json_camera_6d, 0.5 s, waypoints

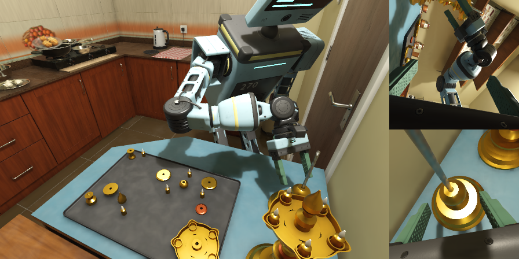R 301 141 588, 21 98 -7, -95 19 -24, 78. L 367 -16 830, -56 28 -78, 24 -85 -47, 110. Base. Camera 578, -1 -83 -56
{"right": {"position": [0.301, 0.141, 0.588], "rotation": [0.217, -0.121, -0.969, -0.954, 0.186, -0.236], "gripper": 0.078}, "left": {"position": [0.367, -0.016, 0.830], "rotation": [0.794, 0.450, -0.408, 0.237, -0.848, -0.474], "gripper": 0.110}, "base": [0.000, 0.000, 0.000]}

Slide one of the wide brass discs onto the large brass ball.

{"right": {"position": [0.211, 0.108, 0.620], "rotation": [0.024, -0.102, -0.995, -0.999, 0.039, -0.028], "gripper": 0.078}, "left": {"position": [0.366, -0.016, 0.831], "rotation": [0.794, 0.450, -0.408, 0.236, -0.848, -0.474], "gripper": 0.110}, "base": [0.000, 0.000, 0.000]}
